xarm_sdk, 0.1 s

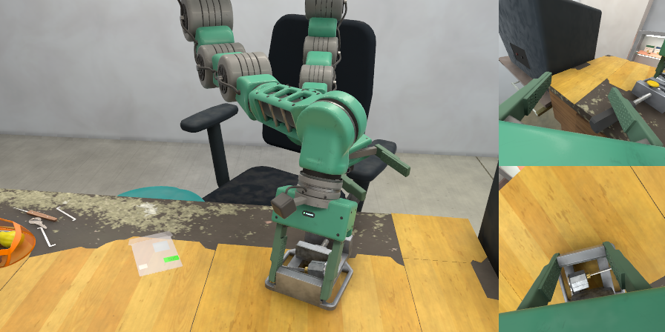R 658 -571 23, 13 -35 -93, -94 -34 0, 72. L 593 -273 65, 98 -16 -15, -19 -97 -18, 104. Base. Camera 1013 -986 496, -67 59 -45, 66 75 0
right.set_servo_cartesian([657.7, -571.1, 23.1, -179.9, -21.6, -70.3])
right.set_gripper_position(587)
left.set_servo_cartesian([593.4, -272.8, 65.5, -129.8, -76.4, -60.3])
left.set_gripper_position(850)
base.move(0.0, 0.0, 0.0)

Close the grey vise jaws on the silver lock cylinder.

right.set_servo_cartesian([649.9, -567.7, -1.8, -180.1, -20.0, -71.3])
right.set_gripper_position(501)
left.set_servo_cartesian([639.8, -253.8, 45.5, -129.3, -76.0, -60.9])
base.move(0.0, 0.1, 0.0)
